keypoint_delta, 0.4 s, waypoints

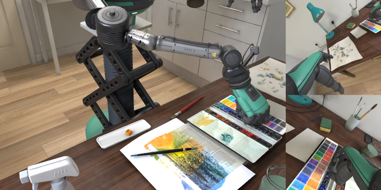R 320 481 602, 5 96 26, 66 17 -74, 5, tips 18 32 107, 18 60 108, 7 45 66, -10 41 59, -22 41 54. L 420 271 1098, 0 100 0, -72 0 69, 96, tips 15 12 123, 21 -106 124, 4 -106 125, -13 -107 122, -28 -104 102. Base. Camera 1270, 0 55 84, 100 0 0

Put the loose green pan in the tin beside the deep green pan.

R499504499504501496498499503t500501499i500497498m500499500r500500501l500499501 L500500500 B500500500
